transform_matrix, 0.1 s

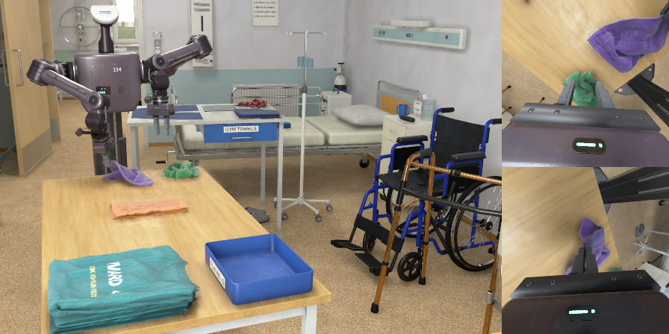R 469 -65 944, -43 20 -88, -81 34 48, 3. L 496 161 1050, 9 0 -100, -76 -64 -7, 39. Base. Camera 2743 -273 1530, -90 33 -27, 35 94 0
right matrix: -0.398 -0.809 -0.431 0.469 -0.917 0.344 0.202 -0.065 -0.015 0.476 -0.879 0.944; gripper: 0.003
left matrix: 0.641 -0.763 0.085 0.496 -0.765 -0.643 0.001 0.161 0.054 -0.066 -0.996 1.050; gripper: 0.039
base: 0.000 0.000 0.000

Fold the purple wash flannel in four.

right matrix: -0.330 -0.882 -0.337 0.477 -0.943 0.296 0.151 -0.071 -0.033 0.368 -0.929 0.961; gripper: 0.000
left matrix: 0.641 -0.763 0.085 0.496 -0.766 -0.643 0.001 0.161 0.054 -0.066 -0.996 1.050
